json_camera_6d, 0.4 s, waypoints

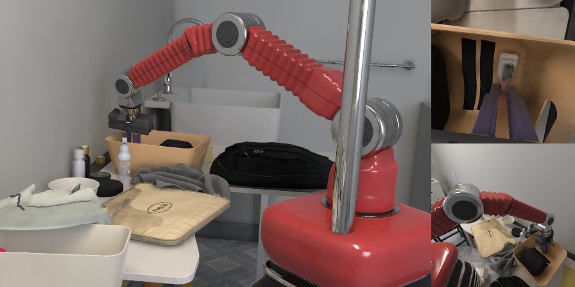R -259 55 1907, -4 86 51, -95 -19 25, 15. Camera 498, 4 -98 -21
{"arm": {"position": [-0.259, 0.055, 1.907], "rotation": [-0.316, 0.478, -0.820, -0.948, -0.192, 0.253], "gripper": 0.015}}

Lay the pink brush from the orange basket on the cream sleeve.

{"arm": {"position": [-0.231, -0.076, 1.813], "rotation": [-0.305, 0.479, -0.823, -0.952, -0.188, 0.243], "gripper": 0.008}}
